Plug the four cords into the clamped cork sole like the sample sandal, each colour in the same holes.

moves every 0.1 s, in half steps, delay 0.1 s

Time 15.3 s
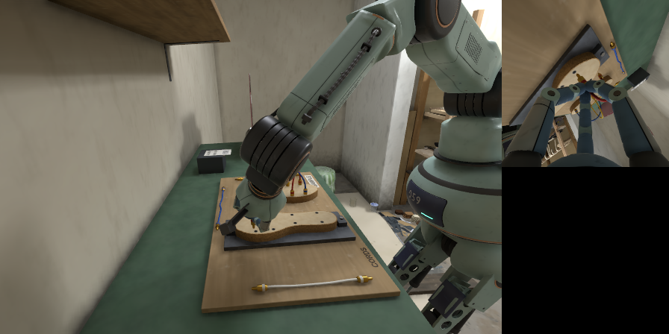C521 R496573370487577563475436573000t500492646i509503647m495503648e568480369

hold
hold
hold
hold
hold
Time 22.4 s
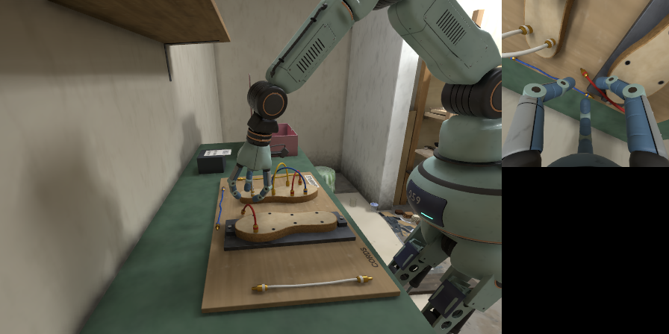C521 R492575401477597511497511401037t500474647i523513647m477513647e573458402

hold
hold
hold
R492520499497496492500t500505500i495497500m504498500
R484538499495490486500
R484542501t500505500i495497500m504498500
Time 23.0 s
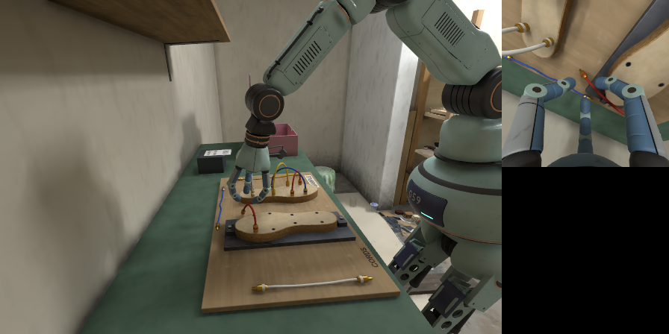C521 R491579401482598508501509400031t500477647i520512647m479512647e569462402

R490536501t500505500i495497500m504497500
R496528500500500500500t500505500i495497500m504497500
R496520502t500505500i495497500m504497500
R496510502t500505500i495497500m505498500
R498504500t500505500i495497500m505498500
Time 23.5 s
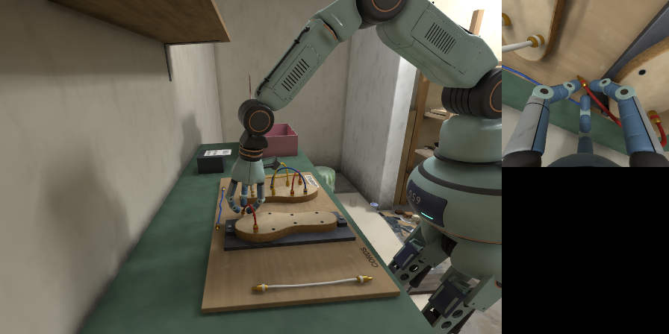C521 R489586401483598508502508400016t500484647i513508647m485508647e565467402

Rt500505500i495497500m505498500
Rt500505500i495497500m505497500
Rt500505500i495497500m505497500
Rt500506500i494497500m505497500
R502498498t500500499i493496499m506497500
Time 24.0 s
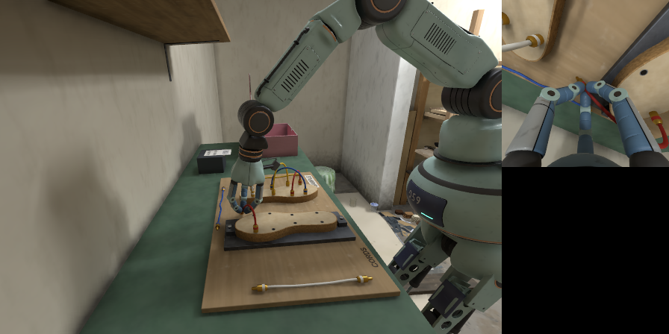C521 R489586401483598508502508400004t500492647i508505648m490506648e565467402

R502494496i492496499m507496499
R501484494m508496498
R503478492t500501500i494498497m506498497
R505478492t500507497i486494491m514494492
R503482494t500513493i479490485m521490486
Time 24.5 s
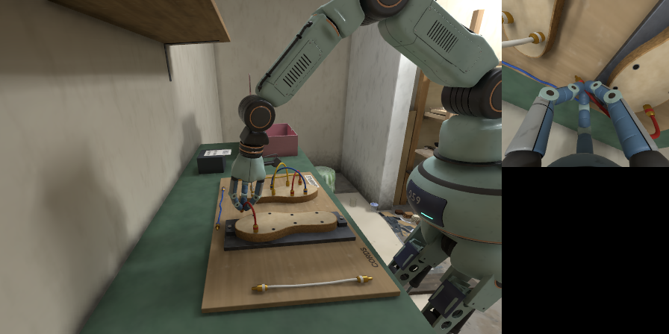C521 R489583399482598508502508400002t500490647i507502650m490503649e567465402

R502490496t500516491i474487481m526488482
R500496498
hold
hold
hold
R506488495492504499500
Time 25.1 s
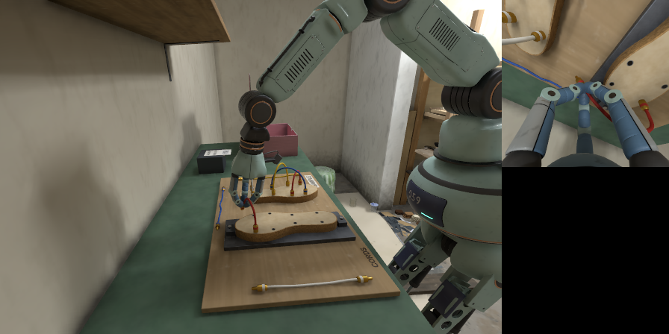C521 R490581399483598508502508400000t500492646i505501648m491502648e568464401

R511478491482510498500
R521472488472516496500
R527472486461516493500
R535472483455510490500
R542474480451502486500
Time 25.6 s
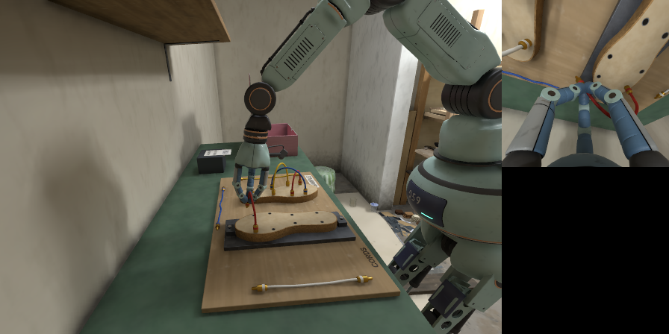C521 R494575395485598489492488401000t500492646i505501648m491502648e571459405

R545484490453500486500
R540494500459504488500
R530504503469504489500
R520508502479504492500
R512508501488504495500
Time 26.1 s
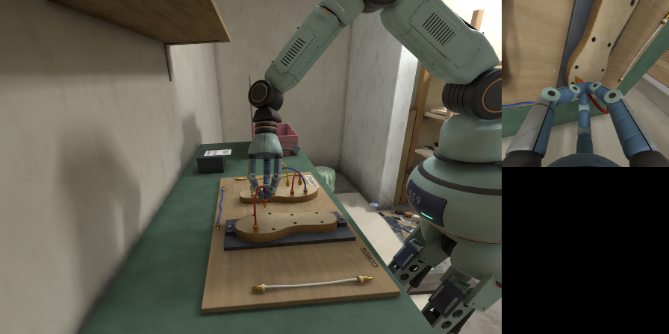C521 R505572392495587452485451414000t500492646i505501648m491502648e572458415

R506504499494502499500
hold
hold
hold
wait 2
R500506500500500496500
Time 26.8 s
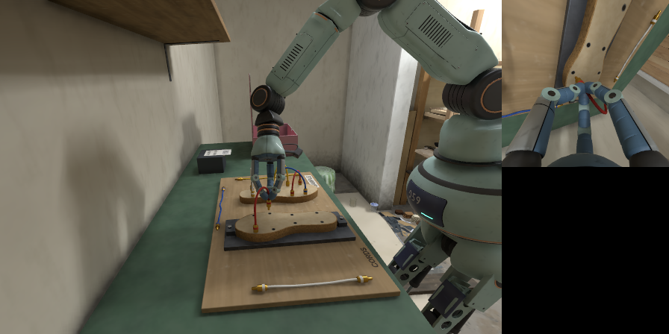C521 R506573392495585448483448416000t500492646i505501648m491502648e572459416

R500512502499500494500
R500514502
R500512500500500498500
R500510500
R500510500
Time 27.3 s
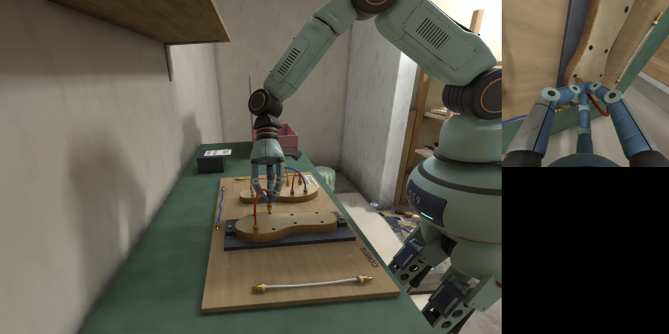C521 R506575392498585448482448416000t500492646i505501648m491502648e570461416

R500506500
hold
hold
hold
hold
R500508500
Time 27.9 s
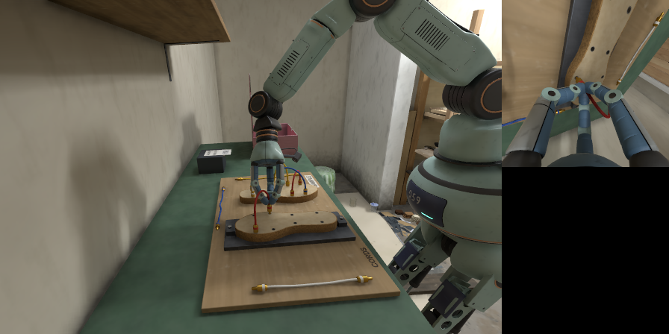C521 R506576392498585448482448416000t500492646i505501648m491503648e569461416

R500516500
R500520498
R500520498
R502522498
R502526496t500510494i479488485m521489486
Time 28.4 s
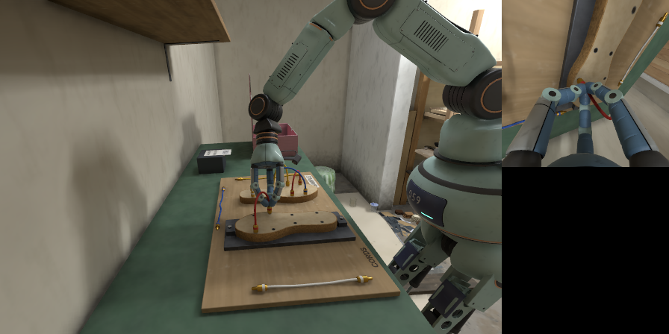C521 R506578393497585448482448416000t500495645i505503648m492504648e568463417

Rt500509495i479489486m520489487
Rt500504498i484492490m514492491
R499504494t500500501i487494493m511494494
R501496494
R502494496
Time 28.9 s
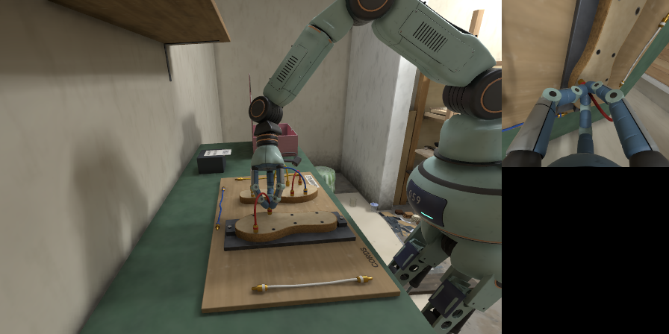C521 R506579393497585448482448416000t500496644i507503649m492505648e568463417

R502494498t500502500i485493492m512493494
R500496498t500503499i484493491m513493492
Rt500504498i483493490m515492491
Rt500505497i481492488m516492490
Rt500506497i480491488m517491490
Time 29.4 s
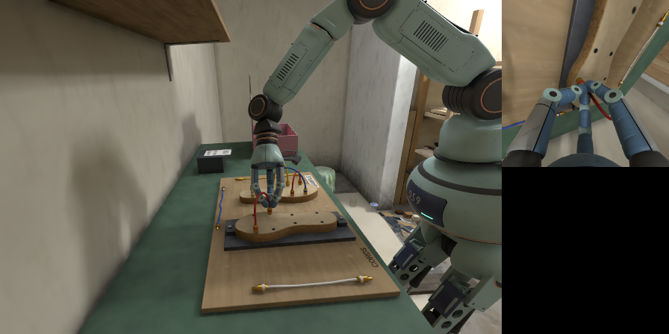C521 R506578392498585448482448416000t500495645i508501649m492503648e569463417

Rt500507497i479491487m518491489
Rt500508496i478490486m519490488
hold
R502502500t500501498i487495490m511495491
Rt500488501i503505496m496503497
R500498500t500479502i514511497m486509498
R496492502500498500500t500477503i516513498m485511499
R491482507504496502500t500486502i515511500m487509501
R483478512508494503500t500496501i507505501m494504501
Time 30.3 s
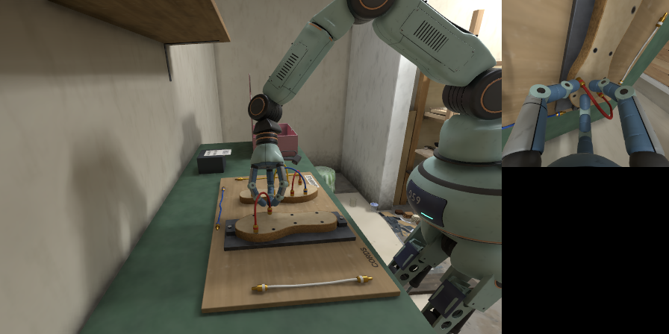C521 R506578392498585448482448416025t500478646i517509646m483510646e569463417

R466472519516490505500i502501500
R448472531525484506500i499499500
R437480540535482505500i499499500
R436494544543482504500
R440508545546484502500
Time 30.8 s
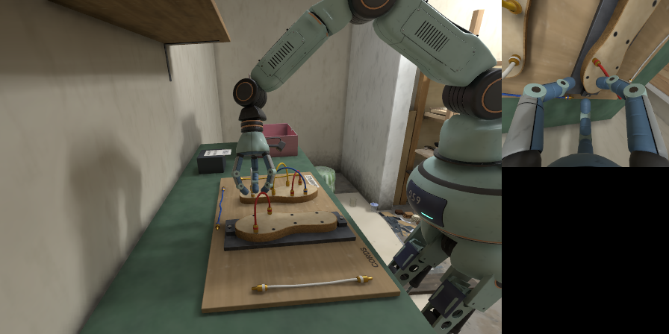C521 R494572401500595469496469405038t500473647i523513646m477514647e566465414

R444516549551488504500
R452524550551490504500
R457528554553492503500
R461530554554494501500
R466528549556496499500
